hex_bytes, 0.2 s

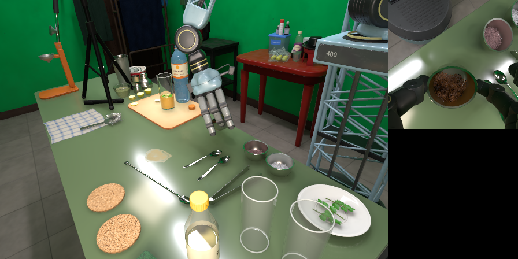R 66 393 727, 33 92 -21, -9 -19 -98, 65, tips 0 -47 175, 30 94 176, 0 41 174, -30 95 176. Camera 475, -3 51 86, 100 7 0

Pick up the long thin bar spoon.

6C17708598E56436BCAC6800800800800800800800800800800800800
